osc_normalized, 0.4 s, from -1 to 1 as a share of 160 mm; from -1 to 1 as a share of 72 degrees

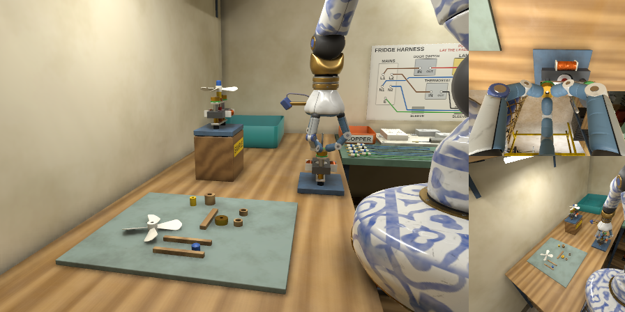R 324 -269 102, 1 0 -100, -34 -94 0, 14, tips 0 -14 132, 13 8 132, -13 8 132. Base. Camera 211 558 290, 37 -90 -24, -92 -38 -1

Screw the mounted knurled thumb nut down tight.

[0.001, -0.001, 0.043, -0.004, 0.002, 0.639, 0.79, 0.000, 0.000, 0.000, 0.000, 0.000, 0.000, 0.000, 0.000, 0.000, 0.000, 0.000, 0.000]
